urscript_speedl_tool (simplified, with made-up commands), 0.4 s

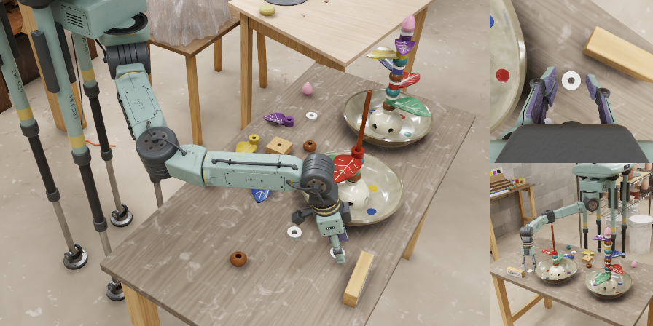R 229 968 779, 30 95 -1, -5 0 -100, 52. Base. Camera 998, 0 67 74, 100 0 0

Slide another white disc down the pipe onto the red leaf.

speedl(in_tool([-0.003, 0.000, 0.011, 0.00, 0.00, 0.00]), a=5)
rq_move(144)
set_base([0.000, 0.000, 0.000])
